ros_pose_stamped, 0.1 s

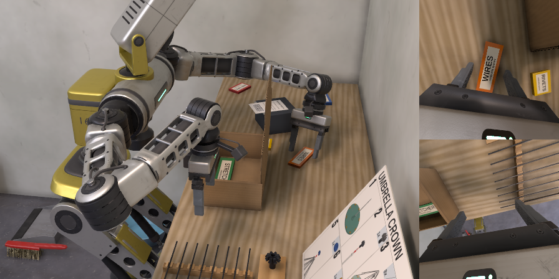R 285 -260 143, 0 0 -100, 0 -100 0, 110. L 495 185 25, -13 -32 -94, -92 38 0, 68. Base. Camera 507 -1248 858, -18 85 -49, 98 20 -1
right_pose: {position: {x: 0.2846, y: -0.2601, z: 0.1425}, orientation: {x: -1.000, y: 0.000, z: 0.000, w: 0.000}}
right_gripper: {position: 0.1100}
left_pose: {position: {x: 0.4951, y: 0.1848, z: 0.0249}, orientation: {x: 0.547, y: -0.819, z: 0.098, w: 0.144}}
left_gripper: {position: 0.0678}
base: {forward: 0.0000, left: 0.0000, turn_left: 0.000}

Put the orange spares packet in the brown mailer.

left_pose: {position: {x: 0.4951, y: 0.1848, z: 0.0159}, orientation: {x: 0.548, y: -0.819, z: 0.098, w: 0.142}}
left_gripper: {position: 0.0555}
base: {forward: -0.0001, left: 0.0000, turn_left: 0.000}
